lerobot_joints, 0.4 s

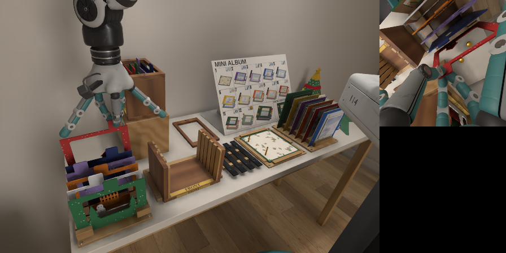R joints 5 46 84 0 49 47, 676 -54 202, 1 0 -100, 62 -79 0, 2, tips 0 -5 145, 113 -37 129, 7 9 146, -6 9 146, -113 -37 129. Torso joints 785. Camera 422 385 486, 12 -85 -52, -98 -17 5
{"j1.pos": 5.1, "j2.pos": 46.3, "j3.pos": 84.3, "j4.pos": 0.0, "j5.pos": 49.0, "j6.pos": 46.9, "grip.pos": 1, "thumb_x.pos": 0.0, "thumb_y.pos": -5.3, "thumb_z.pos": 145.4, "index_x.pos": 113.0, "index_y.pos": -36.8, "index_z.pos": 129.0, "middle_x.pos": 6.6, "middle_y.pos": 9.0, "middle_z.pos": 146.4, "ring_x.pos": -6.4, "ring_y.pos": 8.9, "ring_z.pos": 146.3, "little_x.pos": -113.0, "little_y.pos": -36.8, "little_z.pos": 129.0, "t1.pos": 785.4}

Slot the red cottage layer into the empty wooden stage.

{"j1.pos": 6.2, "j2.pos": 33.0, "j3.pos": 93.5, "j4.pos": -0.9, "j5.pos": 53.4, "j6.pos": 46.3, "grip.pos": 0, "thumb_x.pos": 0.0, "thumb_y.pos": 2.7, "thumb_z.pos": 140.3, "index_x.pos": 112.7, "index_y.pos": -36.7, "index_z.pos": 128.8, "middle_x.pos": 1.7, "middle_y.pos": 2.8, "middle_z.pos": 142.2, "ring_x.pos": -1.8, "ring_y.pos": 3.5, "ring_z.pos": 142.8, "little_x.pos": -112.7, "little_y.pos": -36.7, "little_z.pos": 128.8, "t1.pos": 785.3}
